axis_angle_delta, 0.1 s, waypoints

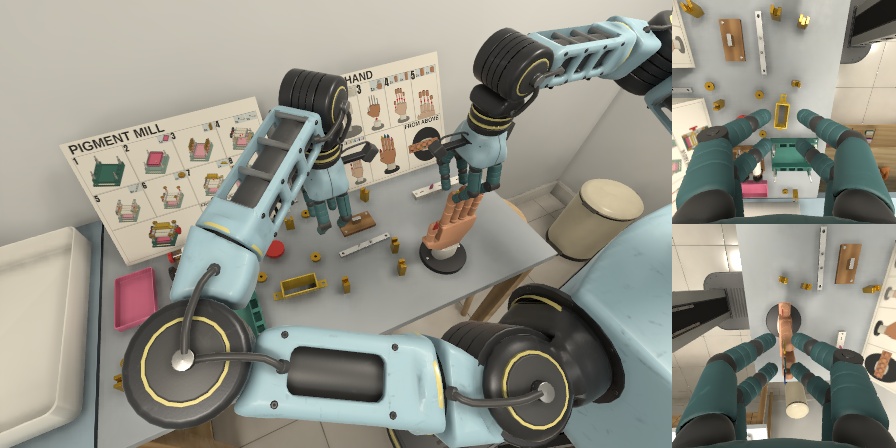R 349 40 252, 3 0 -100, 100 -3 3, 15, tips 18 -16 131, 19 15 131, -19 15 131, -19 -15 131. L 405 278 237, 0 -1 -100, -100 4 0, 25, tips 18 21 131, 19 -21 131, -19 -21 131, -19 21 131. Base. Camera 60 401 676, 57 -23 -79, -41 -91 -3

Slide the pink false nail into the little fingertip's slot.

right position: 0.8 -0.4 1.5; rotation: 0.06 -1.00 0.01 0.9; gripper: 1.5; thumb: 0.0 0.0 -0.1; index: 0.0 0.0 -0.1; middle: 0.0 0.0 0.1; ring: 0.0 0.0 0.1
left gripper: 2.6; thumb: 0.0 0.0 -0.1; index: 0.0 0.0 0.0; middle: 0.0 0.0 0.0; ring: 0.0 0.0 0.0
base: 0.0 -0.1 0.0
